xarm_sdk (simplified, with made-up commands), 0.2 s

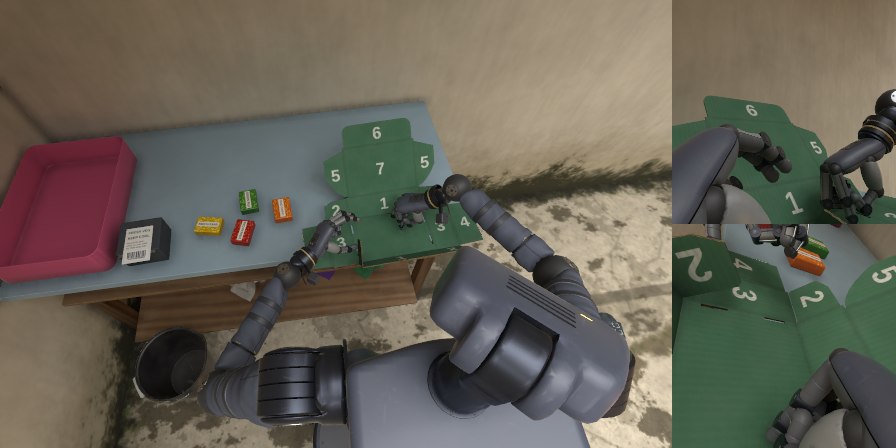R 554 -55 13, -13 12 -98, 37 93 6, 0, tips 21 43 81, 18 42 122, 6 43 74, -10 40 66, -22 39 60. L 498 96 84, 27 -87 -42, -74 9 -66, 62, tips 15 -8 124, 23 -85 125, 6 -85 125, -10 -40 66, -22 -39 60. Base. Camera -15 152 972, 52 -1 -85, -5 -100 -2
right.set_servo_cartesian([554.2, -54.7, 13.4, 176.4, -9.6, 158.8])
right.set_gripper_position(0)
right.move_thumb(20.8, 42.6, 80.7)
right.move_index(18.2, 41.9, 122.3)
right.move_middle(6.2, 43.3, 74.2)
right.move_ring(-10.0, 40.3, 65.9)
right.move_little(-22.3, 38.9, 60.1)
left.set_servo_cartesian([498.4, 96.4, 83.7, -122.5, -38.1, -141.3])
left.set_gripper_position(552)
left.move_thumb(15.3, -7.9, 123.9)
left.move_index(23.3, -85.3, 125.3)
left.move_middle(6.5, -85.1, 125.3)
left.move_ring(-9.7, -40.4, 65.9)
left.move_little(-21.5, -39.2, 59.8)
base.move(0.0, 0.0, 0.0)

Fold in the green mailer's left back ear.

right.set_servo_cartesian([552.7, -57.1, 0.7, 177.1, -9.9, 158.7])
right.move_thumb(21.4, 44.8, 81.4)
right.move_index(16.2, 49.9, 125.3)
right.move_middle(6.2, 43.2, 74.1)
right.move_ring(-10.1, 40.0, 66.4)
right.move_little(-22.3, 38.4, 60.3)
left.set_servo_cartesian([495.6, 131.1, 82.2, -126.2, -40.2, -137.4])
left.move_thumb(15.5, -7.5, 123.8)
left.move_index(23.3, -85.5, 125.3)
left.move_middle(6.5, -85.6, 126.0)
left.move_little(-21.0, -39.4, 59.4)
base.move(0.1, 0.0, 0.0)
